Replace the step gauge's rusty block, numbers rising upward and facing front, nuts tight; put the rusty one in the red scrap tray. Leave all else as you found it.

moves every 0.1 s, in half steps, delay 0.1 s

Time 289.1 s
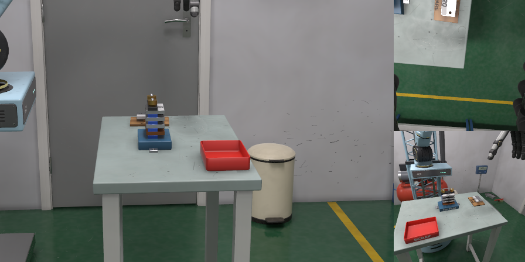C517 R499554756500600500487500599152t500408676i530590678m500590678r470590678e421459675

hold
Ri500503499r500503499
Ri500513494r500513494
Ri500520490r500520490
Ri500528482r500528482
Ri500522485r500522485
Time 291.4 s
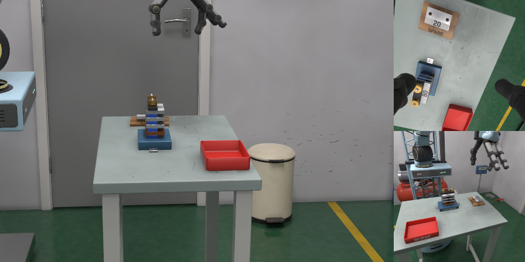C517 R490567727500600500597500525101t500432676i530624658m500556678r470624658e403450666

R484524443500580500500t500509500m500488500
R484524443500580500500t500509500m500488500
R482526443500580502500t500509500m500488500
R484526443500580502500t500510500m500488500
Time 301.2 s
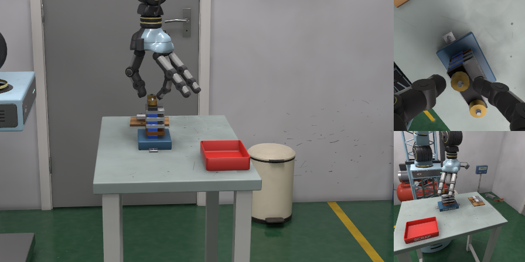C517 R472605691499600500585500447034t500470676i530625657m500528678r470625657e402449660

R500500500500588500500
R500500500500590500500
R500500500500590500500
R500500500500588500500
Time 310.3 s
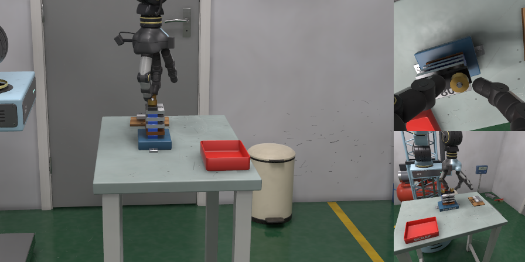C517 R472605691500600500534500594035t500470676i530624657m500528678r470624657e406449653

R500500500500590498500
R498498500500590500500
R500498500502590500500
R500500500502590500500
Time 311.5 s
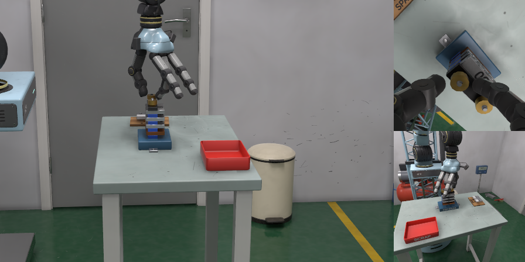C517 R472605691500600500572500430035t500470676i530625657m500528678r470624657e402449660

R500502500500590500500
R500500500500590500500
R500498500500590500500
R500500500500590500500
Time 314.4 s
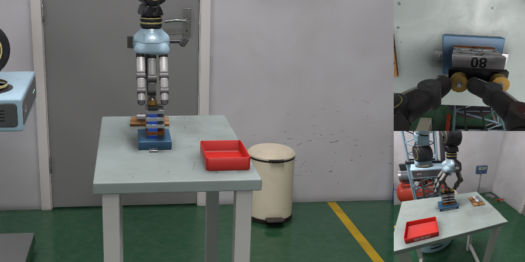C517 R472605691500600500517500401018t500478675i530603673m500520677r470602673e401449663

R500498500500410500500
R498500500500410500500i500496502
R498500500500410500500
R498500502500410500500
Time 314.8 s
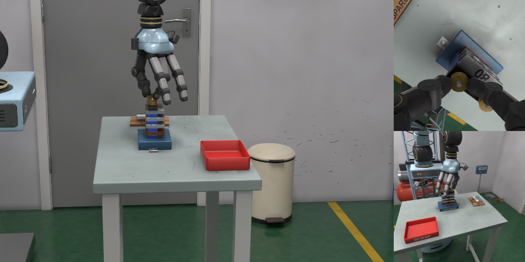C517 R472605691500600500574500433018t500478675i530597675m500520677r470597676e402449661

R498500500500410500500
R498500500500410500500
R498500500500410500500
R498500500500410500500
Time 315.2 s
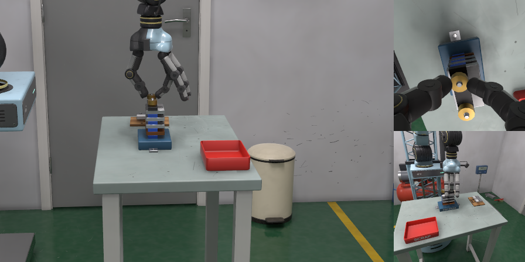C517 R472605691500600500600500493018t500478675i530595676m500520677r470597676e403449658

R498500500500408500500
R498500500500408500500
R498500500500410500500
R498500500498410500500
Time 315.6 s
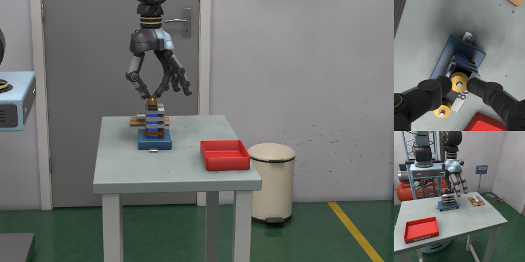C517 R472605691500600500583500556018t500478675i530595676m500520677r470597676e404449656

R498500500498410500500
R498500500500410502500
R498500498500410502500
R498500498500410500500
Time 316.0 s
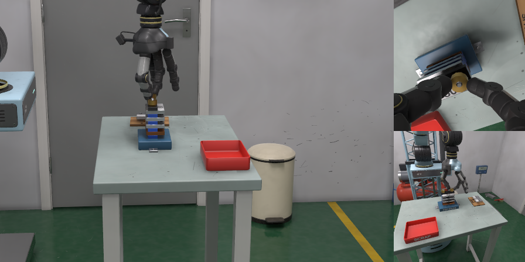C517 R472605691500600500531500595018t500478675i530595676m500520677r470597676e405449654

R498500498500410500500
R498500498500410500500
R498500498500410500500
R498500498500410500500
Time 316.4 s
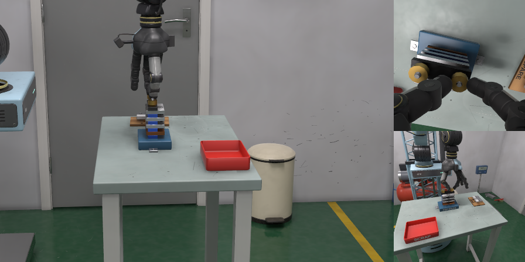C517 R472605691500600500466500594018t500479675i530595676m500519677r470597676e406449651

R498502498500410500500t500507498m500485494e513504478
R500502500500410500500
R500502498498408500500t500503499i500502499m500491497r500501499
R500502500498406500500t500501500i500507496m500494498r500505497
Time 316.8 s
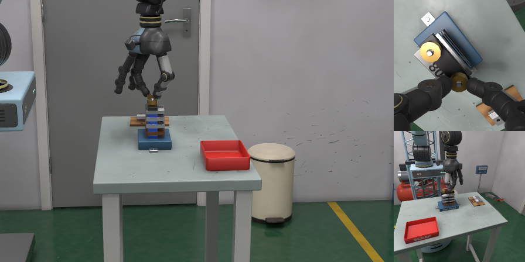C517 R472605691500600500415500553017t500479675i530595676m500519677r470597676e408450647

R500504498500406502500i500511494r500509495
R500504498500408502500i500511494r500510494
R502504500500416500500t500503500i500509495m500495499r500508495
R500504500500448500500
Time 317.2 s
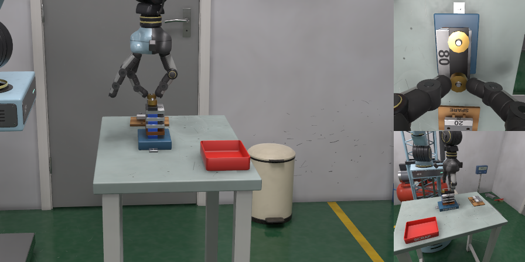C517 R472605691500600500401500488018t500478675i530605671m500519677r470606671e410451642

Ri500504498r500504498
R500504500500498500500
hold
R500500500500500500500
Rt500504499m500493498r500499500
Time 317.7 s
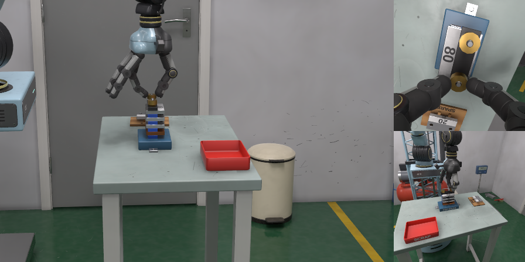C517 R472605691500600500404500472018t500477676i530611668m500519677r470611668e411451641

hold
Rt500505499i500499500m500492498r500498501
R500500500500500500500
Ri500499501
Rt500504499i500499501m500494498
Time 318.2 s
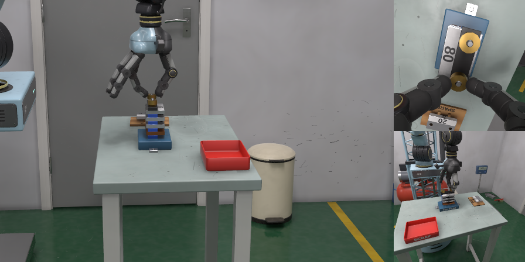C517 R472605691500600500404500472018t500477676i530609669m500519677r470609669e411451641

Ri500499500r500501500
Ri500500499r500501499
R500502500500502500500t500502499i500501499m500497499
R500506500500506500500t500499500m500500501r500499500
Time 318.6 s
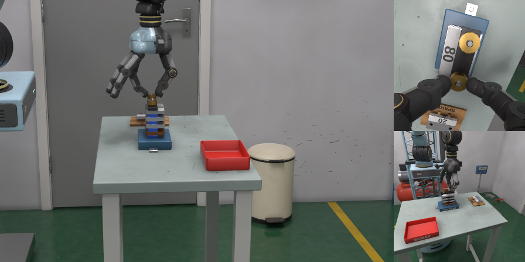C517 R472605691500600500404500472018t500477676i530609669m500519677r470609669e411451641

R500506500500518500500m500501500
R500504500500532500500t500499500
R500502500500554500500t500499500m500500499
R500500500500578500500t500498500m500501499
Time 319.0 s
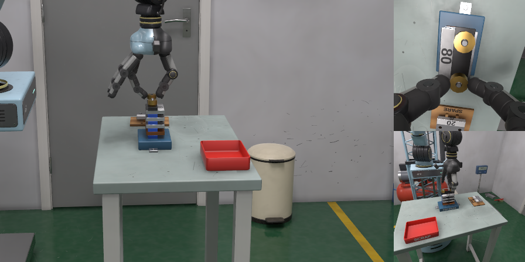C517 R472605691500600500401500489022t500476676i530610668m500521678r470609669e411451642

R500498500502590500500t500494500i500503499m500506500r500503499
R500498500502592500500t500494500i500509494m500507500r500509494
R500498500500590500500i500511492r500511492
R500500500500590500500t500498500i500507494m500503500r500510492
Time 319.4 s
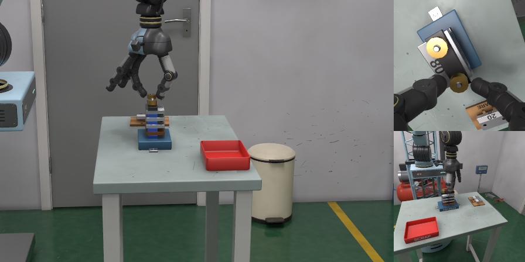C517 R472605691500600500414500551033t500471676i530616665m500526678r470614666e409450646

R500500500500590500500i500505496r500508494
R500500500500590500500i500505495m500499500r500505496
R500500500500590500500t500501499r500503497
R500500500500590500500i500503497
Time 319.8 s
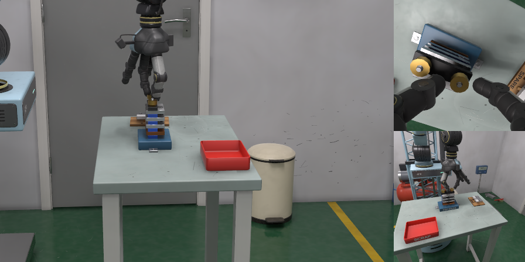C517 R472605691500600500464500593035t500469676i530622659m500528678r470624658e407450649

R498500498500590500500t500501500r500501499
R500500500500590500500
R500500500500590500500
R500500500500590500500
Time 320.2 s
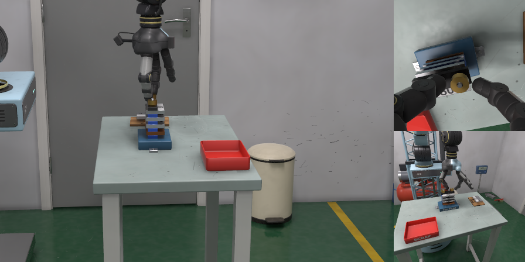C517 R472605691500600500529500596034t500470676i530625657m500527678r470625657e405449652

R500500500500590500500
R500500500500590500500
R500500500500590500500
R500500500500590500500
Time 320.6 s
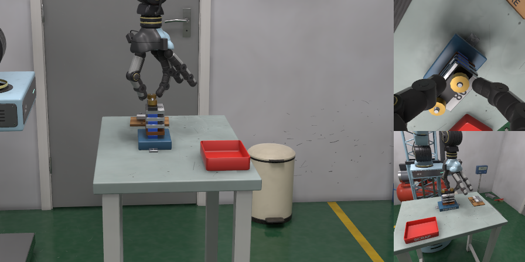C517 R472605691500600500582500557033t500470676i530625657m500527678r470625657e404449655

R500498500500590498500
R500500500500590498500
R498500500500590500500
R500500500500590500500
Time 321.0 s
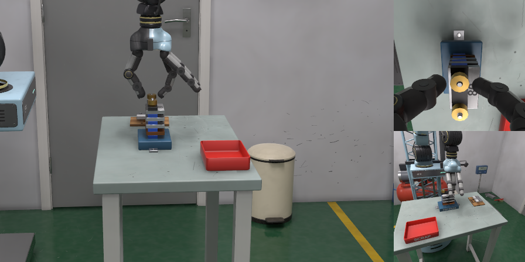C517 R472605691500600500600500495033t500470676i530625657m500527678r470625657e403449658

R500500502500590500500
R500500502500590500500
R500500500500590500500
R500500498500590500500
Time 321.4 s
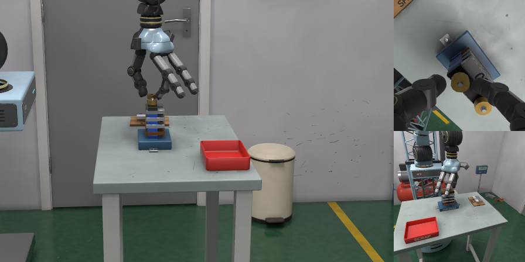C517 R472605691500600500575500434033t500470676i530625657m500527678r470625657e402449660

R500500500500590500500
R500500500500590500500
R500500500500590500500
R500500500500590498500
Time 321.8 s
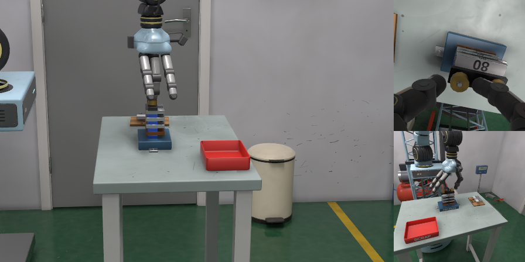C517 R472605691499600500518500402033t500470676i530625657m500527678r470625657e401449663

R500500500500588498500
R500500500500590500500
R500502500500590500500
R500502500500590500500
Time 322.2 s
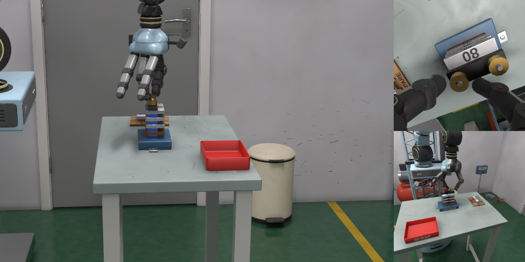C517 R472605691500600500454500411033t500470676i530625657m500527678r470625657e400449665

R500502500500588500500
R500500498500564500500
R500500498500528500500
hold
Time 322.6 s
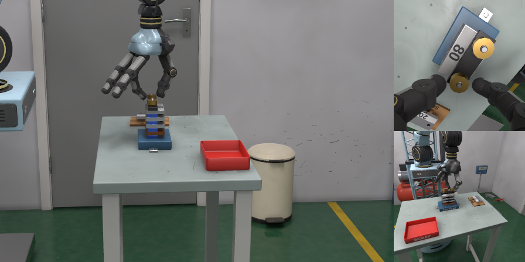C517 R472606691500600500415500447033t500470676i530625657m500527678r470625657e399449668

hold
Rt500501500
R500500500500498500500t500505500m500497500
R500500500500496500500t500508500m500493500
R500500500500496500500t500505500m500490500
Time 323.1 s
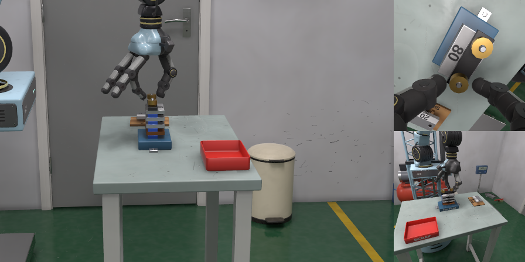C517 R472606691500600500415500447032t500471676i530625657m500527678r470625657e399449668

R500500500500494500500t500505500m500496500
R498500500500490500500t500501500m500499500
R498500500500480500500t500506498i500498502m500494498r500498502
R500500500500468500500t500509496i500493506m500488495r500493506
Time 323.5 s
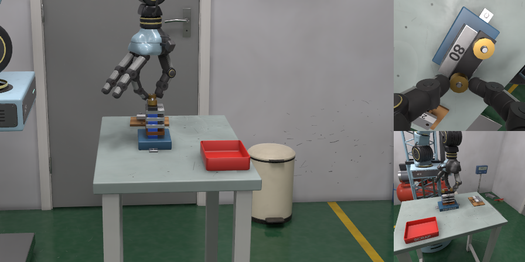C517 R472606691500600500418500443023t500475676i530625657m500522678r470625657e399449667

R500500500500444500500t500512496m500484494
R500498500500422500500t500511496i500492506r500492506
R500498500500412500500t500511497i500492506r500492506
R500498500500410500500i500492506r500492506
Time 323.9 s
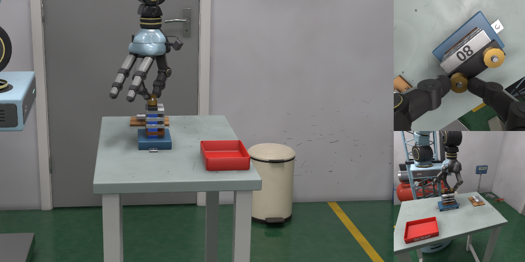C517 R472606691500600500446500416019t500478675i530618662m500520677r470618663e400449666

R500498500500410500500i500492505r500492505
R498498500500410500500i500492505r500492505
R498498500500410500500i500492505r500492505
R500498500500410500500i500492505m500485494r500492505
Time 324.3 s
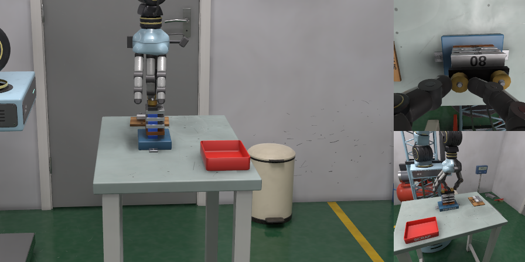C517 R472606691500600500509500400019t500478676i530608669m500520678r470608669e401449663

R500498500500410500500i500492505r500492505
R500498500500410500500i500493504r500494503
R500498500500410500500
R500498500500410500500
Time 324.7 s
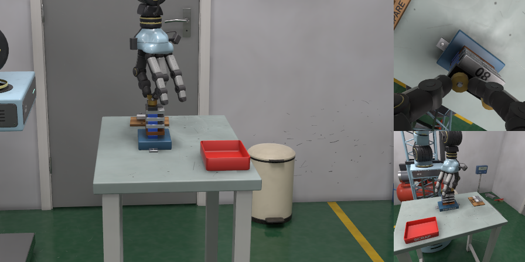C517 R472605691500600500568500427019t500479676i530599675m500521678r470600675e402449661

R498498500500410500500m500484494r500497501
R498498500500410500500
R500498500500410500500
R500498502500410500500
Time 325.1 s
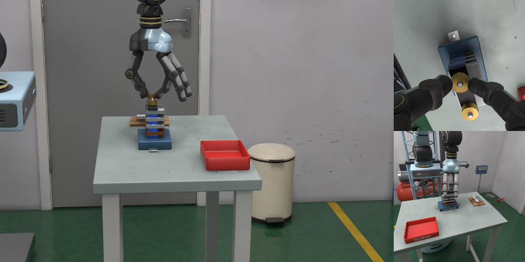C517 R472605691500600500599500484019t500479676i530597676m500521678r470596676e403449659

R498498502500408500500
R498500500500408500500
R498500500500410500500
R498498500500410500500
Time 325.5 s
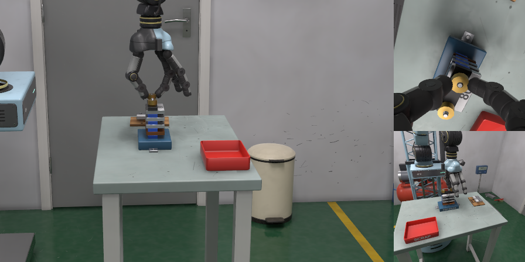C517 R472605691500600500587500549019t500479676i530597676m500521678r470595676e404449656

R498498500500410500500
R498500500500410500500
R498500500498410500500
R498498500498410500500
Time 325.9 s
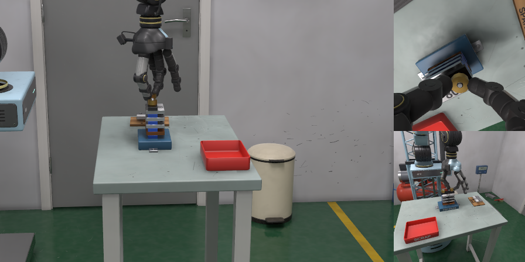C517 R472605691500600500539500592019t500479676i530597676m500521678r470595676e405449654

R498498500500410502500
R498500500500410502500
R500500500500410500500
R498500500500410500500
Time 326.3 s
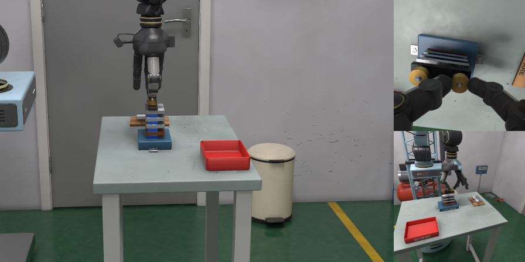C517 R472605691500600500474500596019t500479676i530597676m500520678r470595676e406449651

R498500500500410500500
R498500500500410500500e511504476
R498500500500408500500
R500500500500406500500
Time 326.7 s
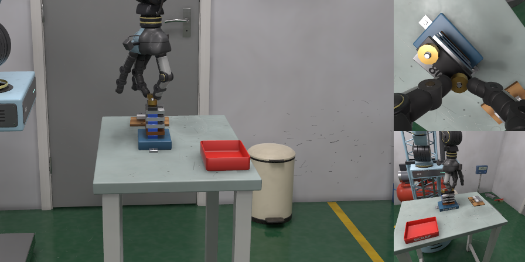C517 R472605691500600500420500560018t500478676i530597676m500520677r470595676e408450647

R500500500500406500500
R498500500500406500500
R498502500500416502500
R498502500500448502500
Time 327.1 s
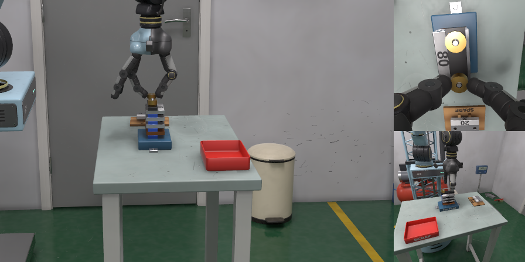C517 R472605691500600500400500495018t500478676i530597676m500520677r470595676e410451642

R498500500500482500500
R498500500
hold
Rt500507497m500490496
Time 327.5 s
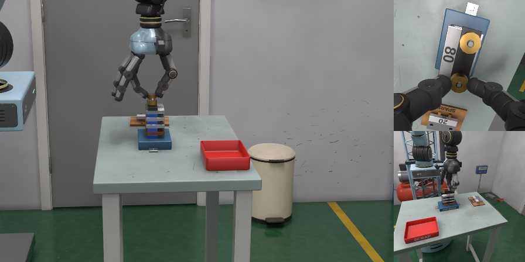C517 R472605691500600500404500472018t500478676i530597676m500520677r470595676e411451641

R498500500500504500500t500502499m500497499
R498500500500508500500t500499500m500501500
R500500500500522500500
R500500500500540500500m500501500
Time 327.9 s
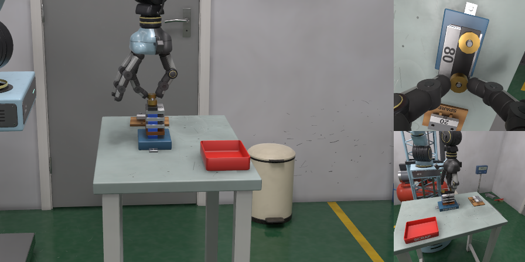C517 R472605691500600500403500475021t500476676i530597676m500520677r470595676e411451641

R500500500500564500500t500499500m500501500
R498498498500584500500t500497500m500503500
R498498500500592500500t500494500i500510494m500506500r500511494
R500500500500592500500t500494499i500516490m500507500r500517491
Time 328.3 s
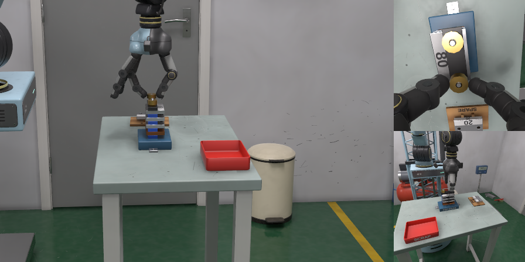C517 R472605691500600500402500518025t500475676i530597676m500523678r470595676e409450644

R502500500500590500500t500496499i500520487m500504500r500517490
R500500500502590500500t500499499i500516489r500516489
R500498500500590500500i500512491r500514490
R500500500500590500500t500501500i500508494
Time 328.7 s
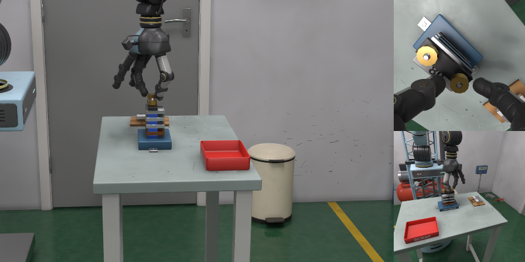C517 R472605691500600500434500575035t500470676i530616664m500528678r470613666e407450648

R500500500500590500500i500505496r500507495
R498500500500590500500
R500500500500590500500i500501499
R500500502500590500500
